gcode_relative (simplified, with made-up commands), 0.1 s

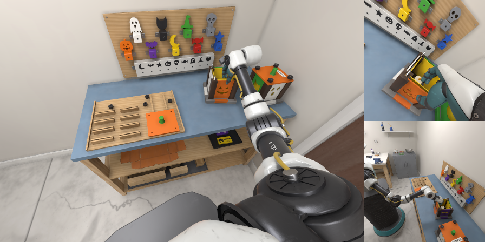R 563 -591 166, 6 -2 -100, 92 -39 7, 37, tips 15 21 124, 22 72 125, 7 72 124, -10 40 62, -21 38 56. Base. Head -29 49. Camera 77 -43 642, 55 -31 -77, -48 -88 1

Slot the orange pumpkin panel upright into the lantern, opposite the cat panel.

G91 G1 X0.0 Y0.0 Z0.0 A0.0 B0.0 C0.0 S45.2
M100 (index) 0.1 -1.9 0.3
M100 (middle) 0.0 -2.2 1.3
M100 (ring) 0.1 0.3 1.1
M100 (little) -0.7 -0.1 1.6
